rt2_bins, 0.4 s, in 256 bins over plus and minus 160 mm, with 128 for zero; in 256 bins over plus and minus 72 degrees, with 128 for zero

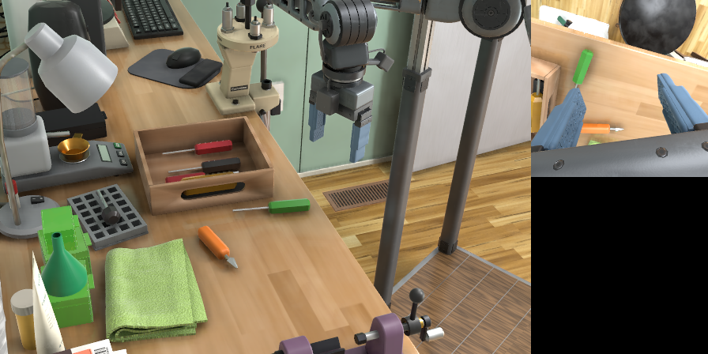R 698 -55 186, -1 -1 -100, 5 100 -1, 79. Camera 1602 559 878, -62 -53 -58, -66 75 3

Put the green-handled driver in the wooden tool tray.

0 135 100 91 124 130 101 143
